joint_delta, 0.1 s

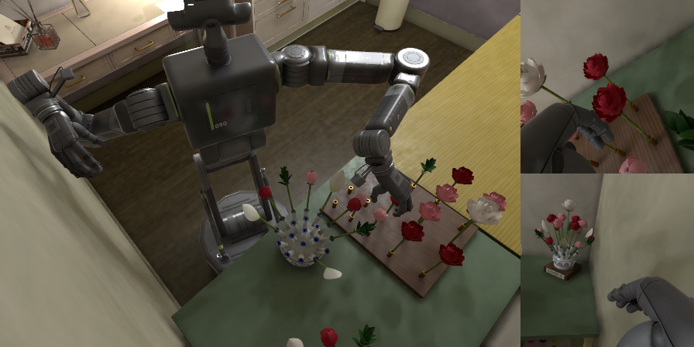R joints 137 141 -60 136 -49 102 -156, 94 -375 419, 26 44 -86, 96 -10 25, 96, tips 15 -12 123, 21 106 124, 4 106 125, -13 107 122, -28 104 102. L joints 89 67 -92 122 52 -88 90, 439 321 237, 0 0 -100, -84 -54 0, 52, tips 15 -13 125, 23 -80 125, 6 -80 125, -10 -41 66, -21 -39 60. Torso joints 383. Base. Camera 734 -155 1092, -53 18 -83, 37 93 -3

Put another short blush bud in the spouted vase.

L494499498500494504504497t500497500i500502500m500502500r500500500l500500500
